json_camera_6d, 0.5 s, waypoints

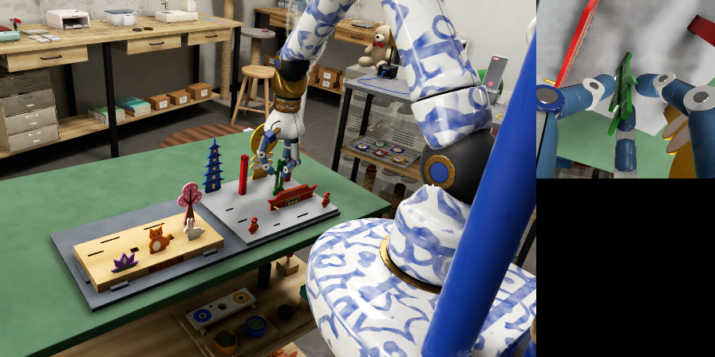R 27 -22 1048, -9 88 47, -62 -42 67, 20, tips 0 -18 147, 16 9 147, -16 9 147. Base. Camera 1334, 9 -88 -47
{"arm": {"position": [0.027, -0.022, 1.048], "rotation": [-0.783, 0.226, -0.580, -0.616, -0.417, 0.668], "gripper": 0.020, "thumb": [0.000, -0.018, 0.147], "index": [0.016, 0.009, 0.147], "middle": [-0.016, 0.009, 0.147]}, "base": [0.000, 0.000, 0.000]}

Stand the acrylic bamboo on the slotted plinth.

{"arm": {"position": [0.027, -0.022, 1.048], "rotation": [-0.783, 0.226, -0.580, -0.616, -0.417, 0.668], "gripper": 0.000, "thumb": [0.000, -0.008, 0.147], "index": [0.007, 0.004, 0.147], "middle": [-0.006, 0.004, 0.147]}, "base": [0.000, 0.000, 0.000]}
